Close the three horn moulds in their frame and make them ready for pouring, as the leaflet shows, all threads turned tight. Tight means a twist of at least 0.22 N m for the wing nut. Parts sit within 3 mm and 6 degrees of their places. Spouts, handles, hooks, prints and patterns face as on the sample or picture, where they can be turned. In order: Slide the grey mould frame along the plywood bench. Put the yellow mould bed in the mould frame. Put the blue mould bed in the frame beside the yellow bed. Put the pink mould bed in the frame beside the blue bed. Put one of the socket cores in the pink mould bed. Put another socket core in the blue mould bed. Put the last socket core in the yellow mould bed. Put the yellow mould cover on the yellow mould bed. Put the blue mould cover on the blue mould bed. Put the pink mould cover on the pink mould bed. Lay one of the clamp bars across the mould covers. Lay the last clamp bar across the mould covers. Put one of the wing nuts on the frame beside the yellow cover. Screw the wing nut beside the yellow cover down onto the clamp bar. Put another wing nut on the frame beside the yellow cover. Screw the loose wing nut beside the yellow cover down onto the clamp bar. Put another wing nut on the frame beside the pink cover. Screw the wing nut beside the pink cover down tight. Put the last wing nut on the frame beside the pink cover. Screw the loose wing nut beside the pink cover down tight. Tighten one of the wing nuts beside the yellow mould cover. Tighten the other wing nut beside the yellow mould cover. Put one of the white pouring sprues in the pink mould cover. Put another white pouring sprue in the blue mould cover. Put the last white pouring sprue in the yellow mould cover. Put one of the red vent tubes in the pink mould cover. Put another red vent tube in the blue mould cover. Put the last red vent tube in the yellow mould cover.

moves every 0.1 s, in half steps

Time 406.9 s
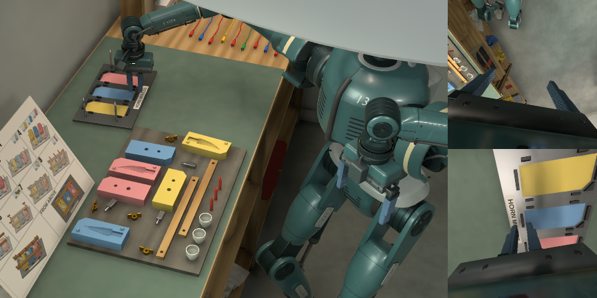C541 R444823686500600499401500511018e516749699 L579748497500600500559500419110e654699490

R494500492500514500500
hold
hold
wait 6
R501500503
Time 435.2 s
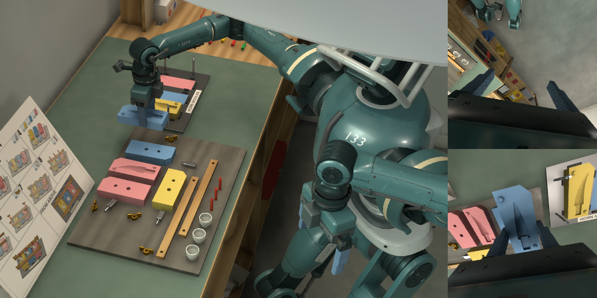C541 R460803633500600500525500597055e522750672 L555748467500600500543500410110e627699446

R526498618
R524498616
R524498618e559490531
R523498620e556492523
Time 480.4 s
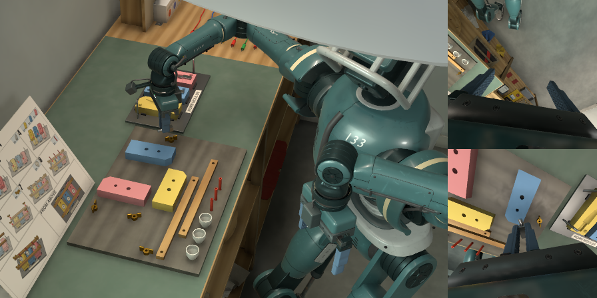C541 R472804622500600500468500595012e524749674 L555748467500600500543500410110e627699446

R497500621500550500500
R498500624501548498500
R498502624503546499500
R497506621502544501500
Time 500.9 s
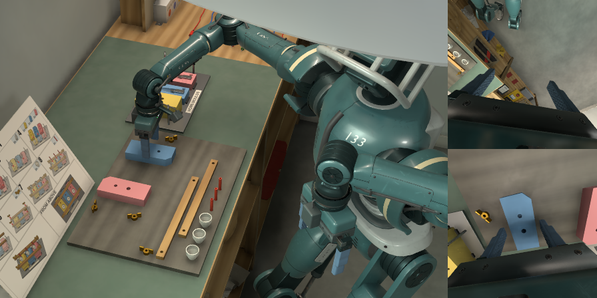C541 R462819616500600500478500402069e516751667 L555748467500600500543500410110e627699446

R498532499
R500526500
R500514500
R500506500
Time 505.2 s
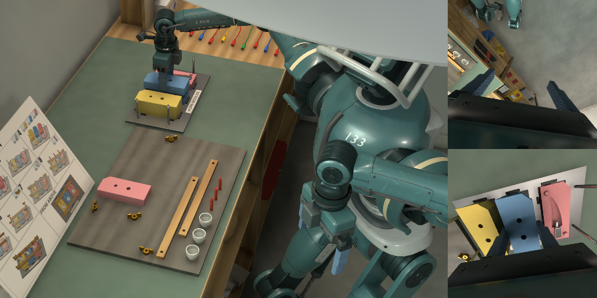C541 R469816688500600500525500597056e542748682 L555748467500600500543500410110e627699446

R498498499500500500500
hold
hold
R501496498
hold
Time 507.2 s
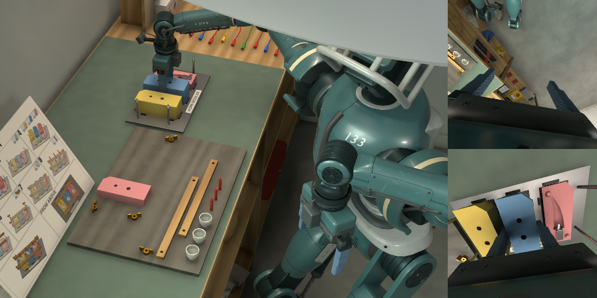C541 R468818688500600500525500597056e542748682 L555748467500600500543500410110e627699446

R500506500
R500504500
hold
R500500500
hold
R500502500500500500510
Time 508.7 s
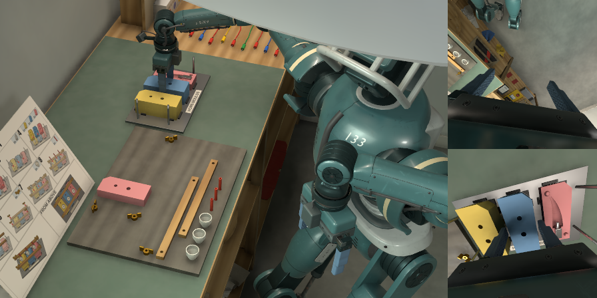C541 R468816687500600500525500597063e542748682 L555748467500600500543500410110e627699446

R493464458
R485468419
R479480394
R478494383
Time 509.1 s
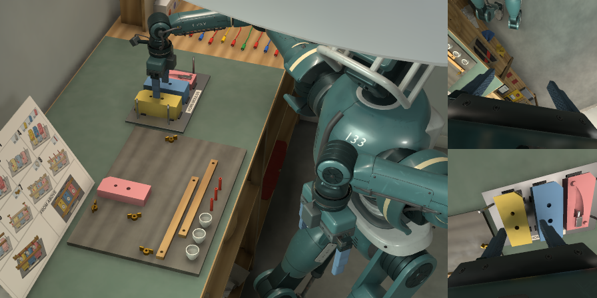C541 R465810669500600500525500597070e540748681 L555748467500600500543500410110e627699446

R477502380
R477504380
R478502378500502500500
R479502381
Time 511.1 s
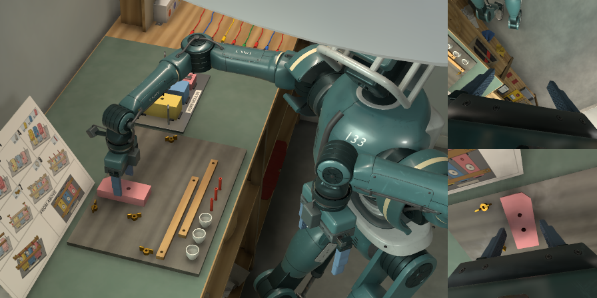C541 R448818578500600500527500596070e494753637 L555748467500600500543500410110e627699446

hold
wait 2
R500506500
R500516500497500501500
R500528500
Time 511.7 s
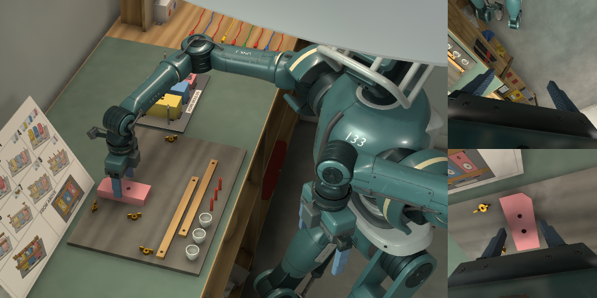C541 R448820578500600499527501596070e494753637 L555748467500600500543500410110e627699446

R500532500500500500500
R500524500
R500514500
hold
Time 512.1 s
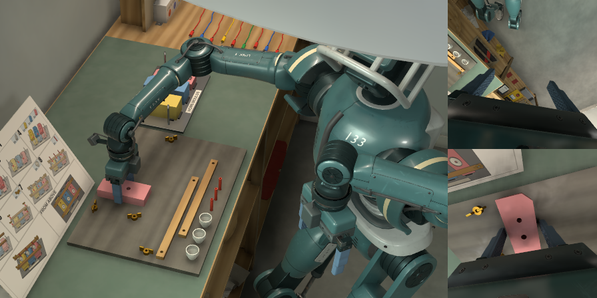C541 R448825578500600500527500596070e494756636 L555748467500600500543500410110e627699446

R500502500
R500500500500500500460
R500500500500500500460
R500500500500500500460
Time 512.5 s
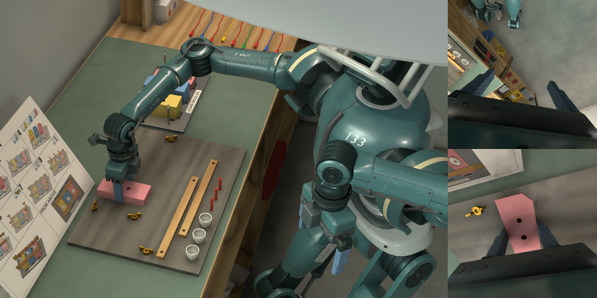C541 R448825578500600500527500596056e494756636 L555748467500600500543500410110e627699446

R500500500500500500460
R500500500500500500490
R500500500500500500490
R500500500500500500490
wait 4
R500494500
R500486500
R499464502
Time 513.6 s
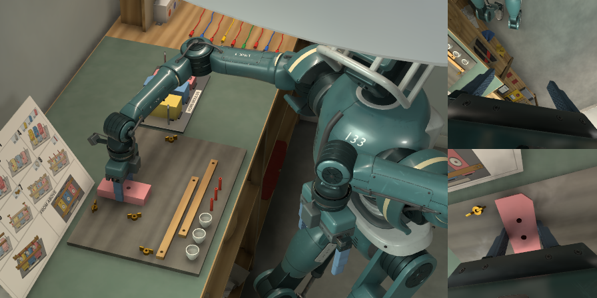C541 R448824578500600500527500596056e494755637 L555748467500600500543500410110e627699446

R502442507
R505420529
R511412556
R517434586
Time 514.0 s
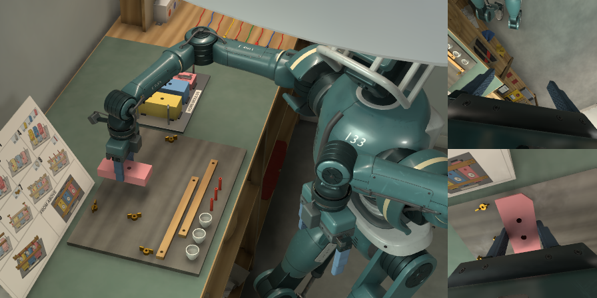C541 R449808585500600500527500596056e497750644 L555748467500600500543500410110e627699446

R522466609
R524486618
R524494618
R524500618
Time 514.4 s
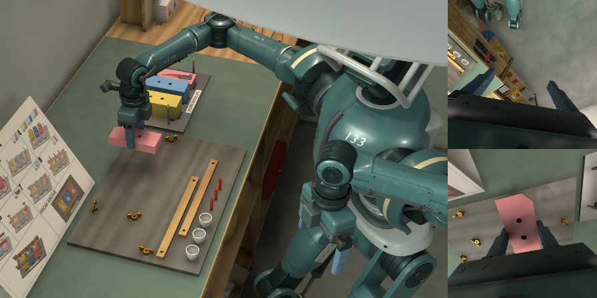C541 R454804610500600500527500596056e509748661 L555748467500600500543500410110e627699446

R523500620500498500500
R523498620
R523498620
R523498620
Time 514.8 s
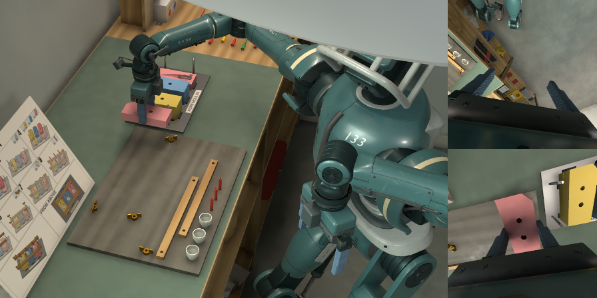C541 R459804636500600499526501597056e525748674 L555748467500600500543500410110e627699446

R525498620
R525498620
R523498620e550506521 Le502500501
R523498620
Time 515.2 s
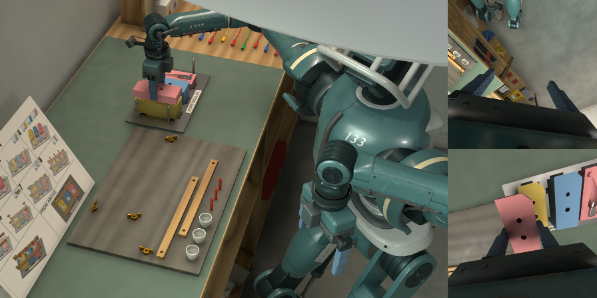C541 R465804663500600499526501597056e538748681 L555748467500600500543500410110e627699446

R524498618
R525498620503500499500
R524502618
R522514615
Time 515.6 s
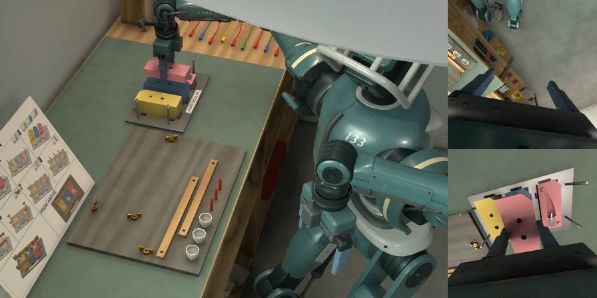C541 R470804690500600499526500597056e545748683 L555748467500600500543500410110e627699446

R521528606502498501500
R514542572e496508499 Le500500500
R507550536
R501538511
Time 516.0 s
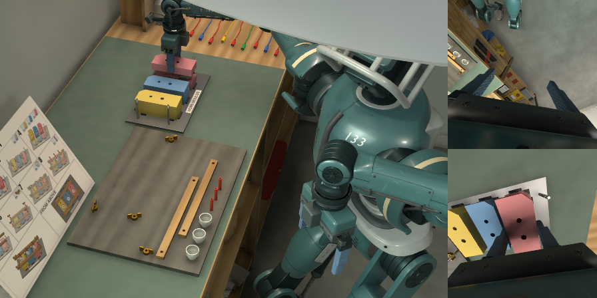C541 R473813706500600500525500597056e544749683 L555748467500600500543500410110e627699446

R499520502
R499506497
hold
hold
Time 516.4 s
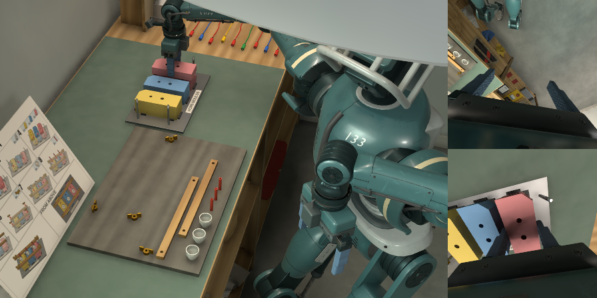C541 R473816706500600500525500597056e544749682 L555748467500600500543500410110e627699446

R500498500
hold
R500498500
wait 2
R500502500
R500504500500502500500
R500504500
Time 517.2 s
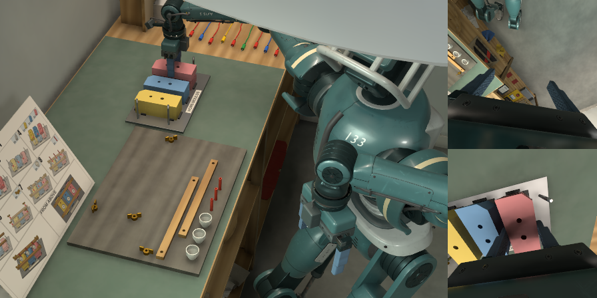C541 R473817706500600500525500597056e544749682 L555748467500600500543500410110e627699446

R500504500
R500502500
R500500500
R501500498
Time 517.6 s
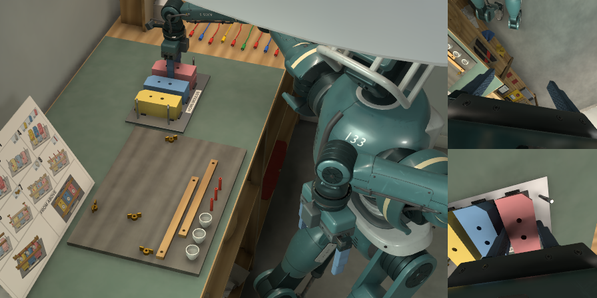C541 R473818707500600500526500597056e543749682 L555748467500600500543500410110e627699446

R499500497
R500500500
R501500503
R502504501
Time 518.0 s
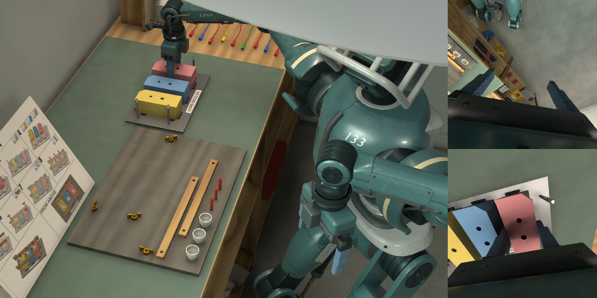C541 R473818706500600500526500597056e543749682 L555748467500600500543500410110e627699446

R501508498
hold
hold
R500502500500500500510
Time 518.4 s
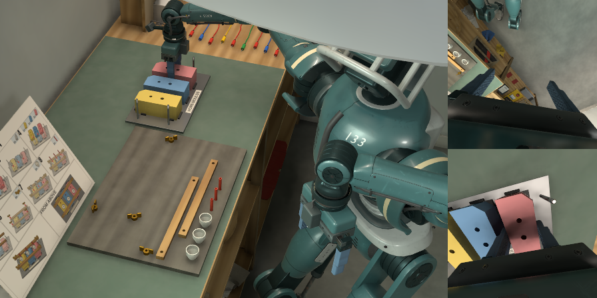C541 R473820706500600500526500597056e543749682 L555748467500600500543500410110e627699446

R500502500500500500507
hold
hold
hold
hold
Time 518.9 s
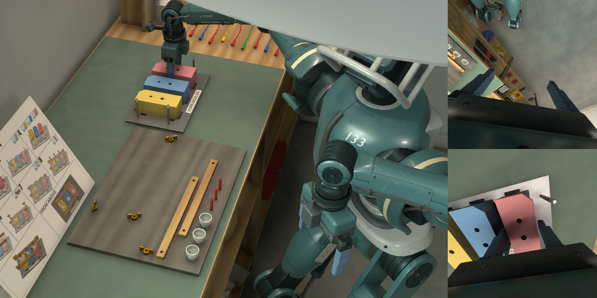C541 R473820706500600500526500597063e543749682 L555748467500600500543500410110e627699446

R500494500
R500488500
R500478500
R500470494500498500467
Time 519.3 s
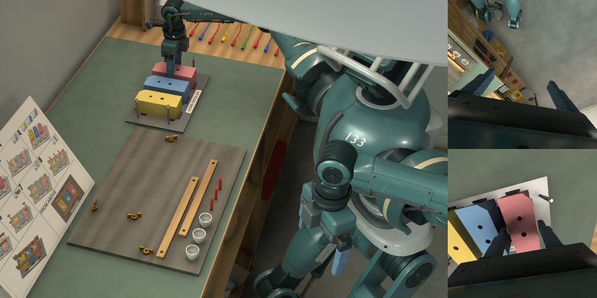C541 R473816706500600500526500597063e543749682 L555748467500600500543500410110e627699446

R505466466500494500500
R510468432500488500500
R513480405500482500500e534502505
R516494391500478500500e530506506
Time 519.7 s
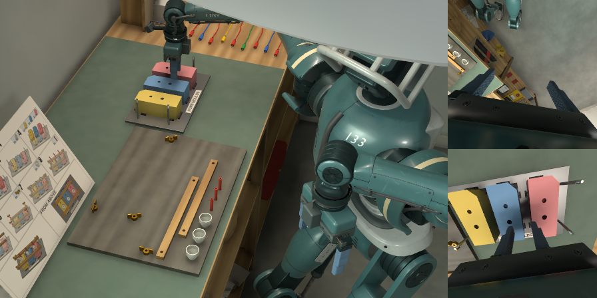C541 R475811690500600501515499599030e550749684 L555748467500600500543500410110e627699446

R518502384498474499500e520502504
R518504384498472499500e508500501
R518504384498470499500e500502500
R518504384498468499500
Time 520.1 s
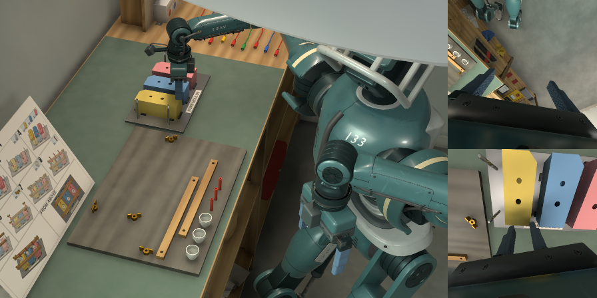C541 R480811664499600500493499600030e552749684 L555748467500600500543500410110e627699446

R516504383499466497500
R514504382499464497500
R512504384498464499500
R512504384498464499500
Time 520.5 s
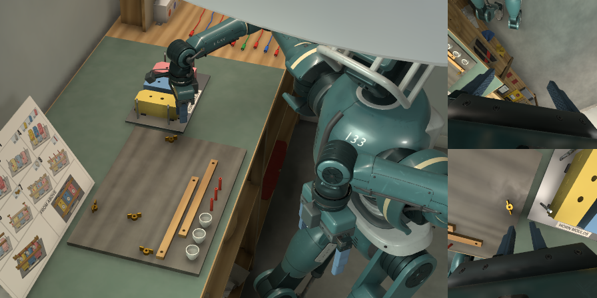C541 R483812639500600500466500594030e545748683 L555748467500600500543500410110e627699446

R509504385498464499500
R505504384500464500500
R502504382500464500500
R502504382498464499500
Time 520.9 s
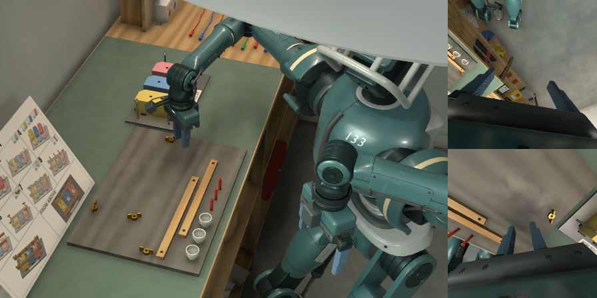C541 R484813613500600501442500581030e528749676 L555748467500600500543500410110e627699446

R499504384498464499500e410502440
R497502385500464500500e410498430
R493502384500464500500e414498418
R493504384498466499500
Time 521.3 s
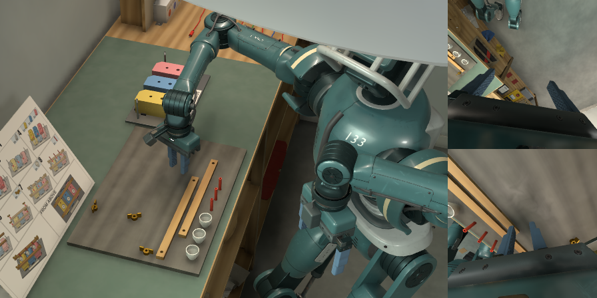C541 R483813587500600501422500562030e508749660 L555748467500600500543500410110e627699446

R491504383497468501500
R490504385499470502500
R491502383500470500500
R492504386498472499500e457498395
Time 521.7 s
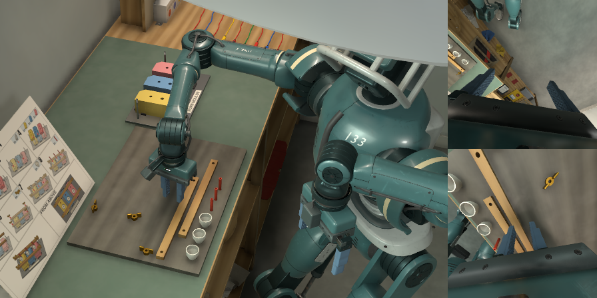C541 R481814561500600501409500542030e494751638 L555748467500600500543500410110e627699446

R492506387498474499500e467498392
R491510394499478502500e478510397
R494520418499484502500e488516418
R496526448499488502500e495516446
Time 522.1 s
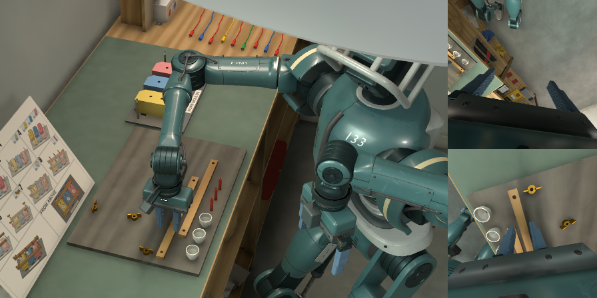C541 R479818541500600501404500528030e489752616 L555748467500600500543500410110e627698446

R497524478e499508478
R498516493e500506494
R498508499498500499500
hold
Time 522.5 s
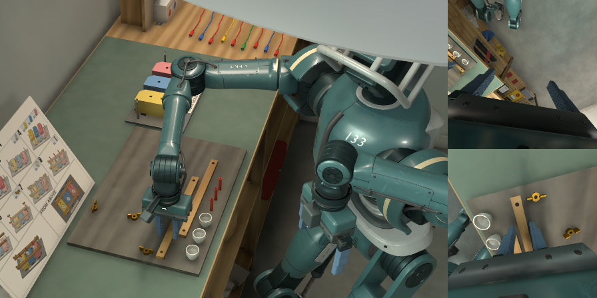C541 R479821539500600500404500526030e488754612 L555748467500600500543500410110e627699446

hold
hold
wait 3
R500506500
R502512501
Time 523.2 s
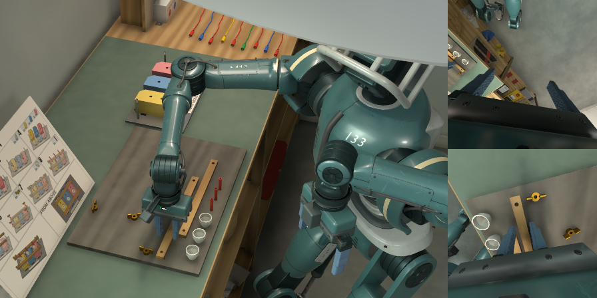C541 R479822539500600500404500526030e488754613 L555748467500600500543500410110e627699446

R502520501
R499522502
R499518502
R500512500
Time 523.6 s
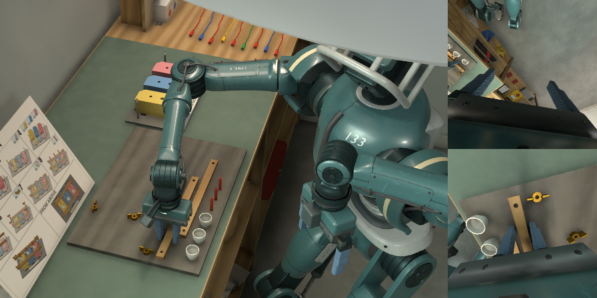C541 R479826539500600500404500526030e489756613 L555748467500600500543500410110e627699446

hold
hold
R500500500500500500470
hold
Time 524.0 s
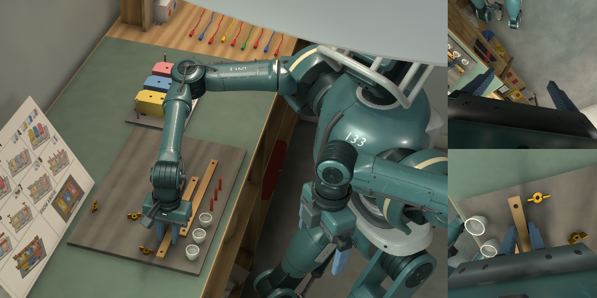C541 R479826539500600500404500526021e489756612 L555748467500600500543500410110e627699446

hold
hold
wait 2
R496498501500498500500
R493498502500494500500
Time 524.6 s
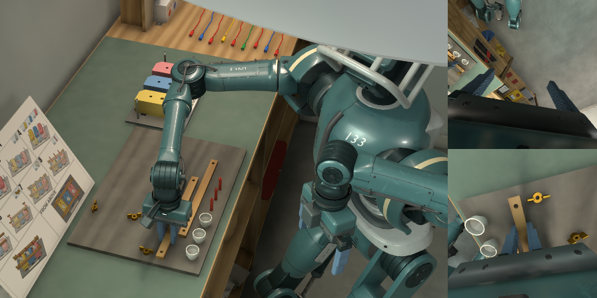C541 R479826539500600500403500526019e489756612 L555748467500600500543500410110e627699446

R491500503500492500500
R491500503500494500510
R495500503500496500508
hold
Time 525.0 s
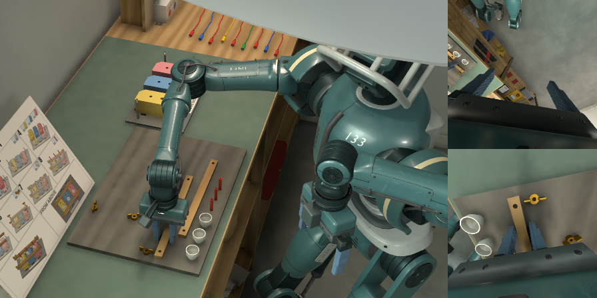C541 R477826540500600500402500521026e489756613 L555748467500600500543500410110e627699446

hold
hold
R502500507
R503500516
R506500532
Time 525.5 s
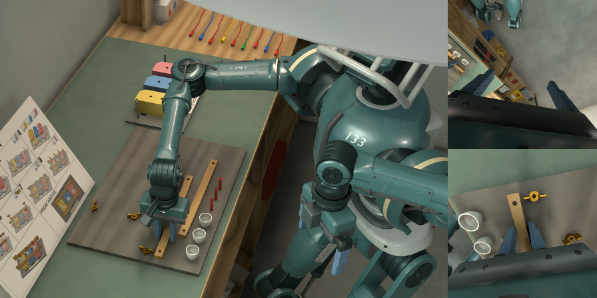C541 R477826541500600500402500521027e489756615 L555748467500600500543500410110e627699446

R509500543
R511500548
R511500550
R511500550
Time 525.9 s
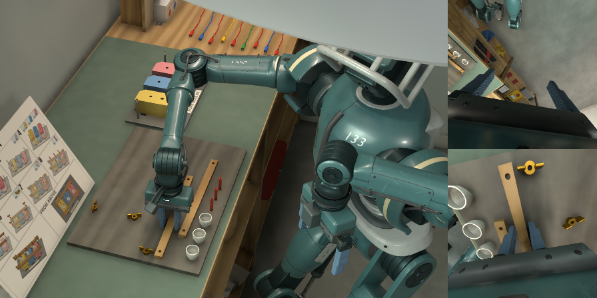C541 R479826552500600500402500521027e490756625 L555748467500600500543500410110e627699446

R510500546
R507500534
R505500523
R502500511
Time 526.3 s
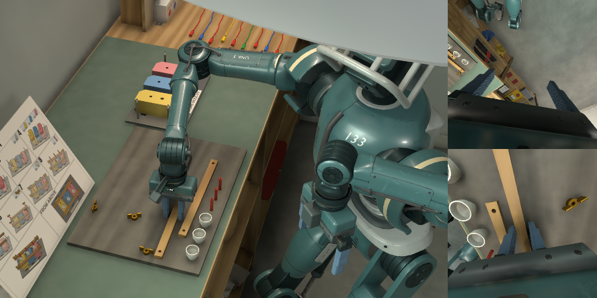C541 R481826560500600500402500521027e492755633 L555748467500600500543500410110e627699446

hold
hold
R500500500500500500473
hold
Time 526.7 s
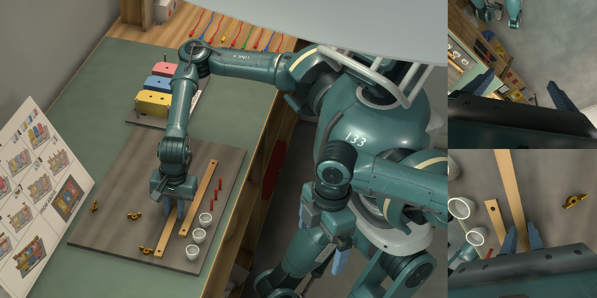C541 R481826560500600500402500521020e492755633 L555748467500600500543500410110e627699446

hold
hold
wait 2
R498496499
R498488499
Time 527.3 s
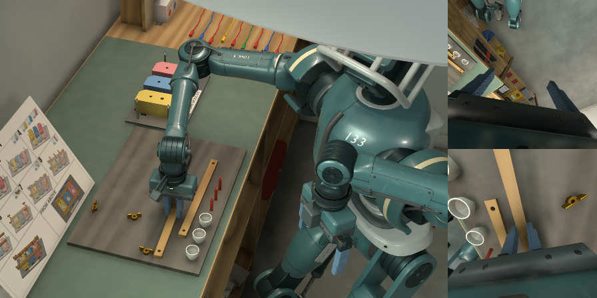C541 R481825560500600500402500521019e493755633 L555748467500600500543500410110e627699446

R500476500
R501460503
R497434520
R490418541
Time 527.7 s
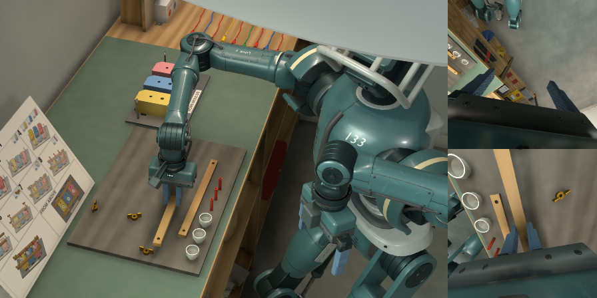C541 R481814563500600500402500521019e493751636 L555748467500600500543500410110e627699446

R485434575501502498500e530468567 Le502500501
R480460603e545480587
R479482618e556492591
R479492619
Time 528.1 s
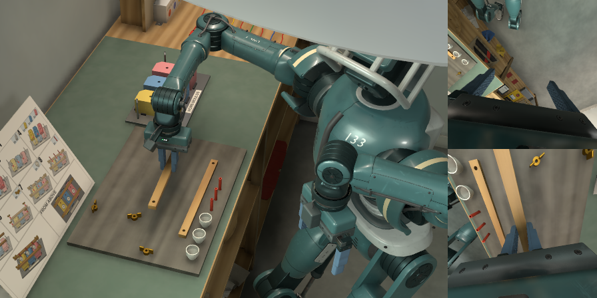C541 R476806586500600500402500522019e503747653 L555748467500600500543500410110e627699446

R477496619502502501500
R476496621
R476496621
R478496621500502500500
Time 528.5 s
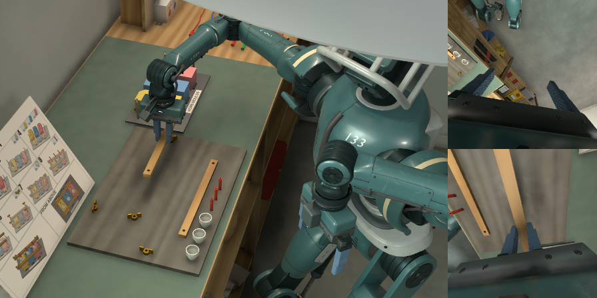C541 R471805612500600500403500523019e518748669 L555748467500600500543500410110e627699446

R478498621
R476496621
R477496619
R477496617
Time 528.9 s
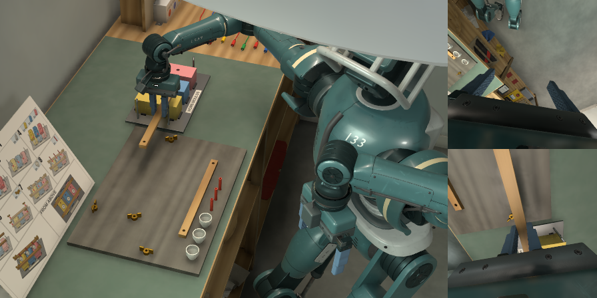C541 R466804639500600499403500523019e530749677 L555748467500600500543500410110e627699446

R477496619502502501500
R477496619
R477496619
R479496619
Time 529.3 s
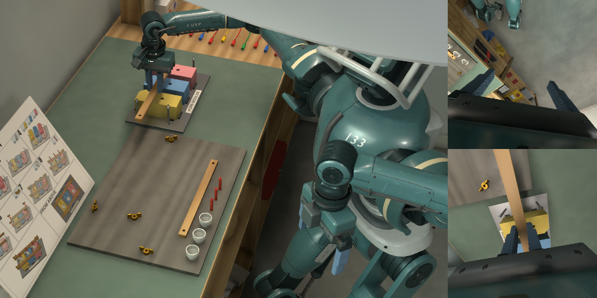C541 R462803665500600499403501524019e535749679 L555748467500600500543500410110e627699446

R478496621
R476498614502502501500
R479506592
R487512565
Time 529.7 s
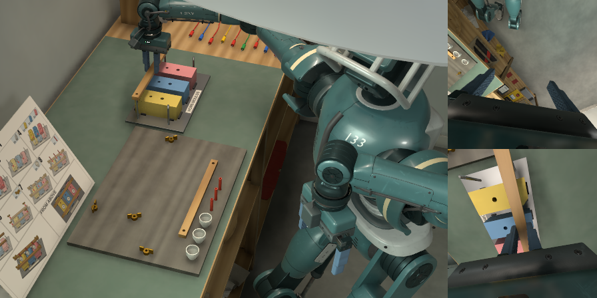C541 R457804688501600499403501525019e532749678 L555748467500600500543500410110e627699446

R493514533
R497514509
R498510499
hold
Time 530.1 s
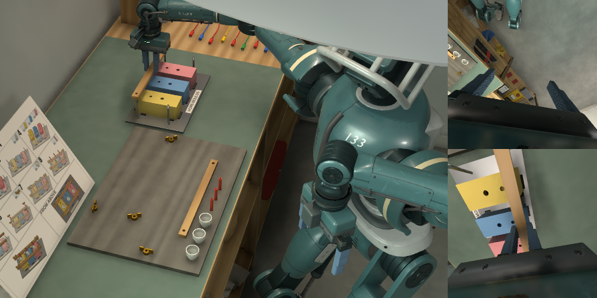C541 R457807691500600500403500525019e531749677 L555748467500600500543500410110e627699446

hold
hold
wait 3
R501502498
R499506497497498501500
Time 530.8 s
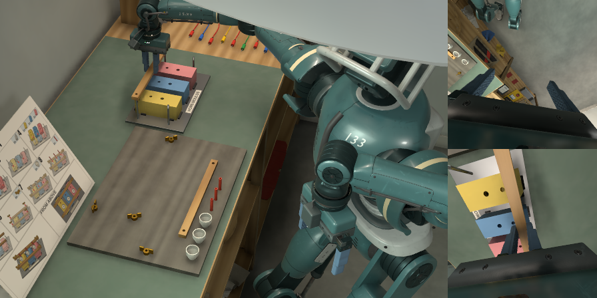C541 R457807690500600500403500525019e531749677 L555748467500600500543500410110e627699446

R500506500
R499504502500500500500
R500504500
hold
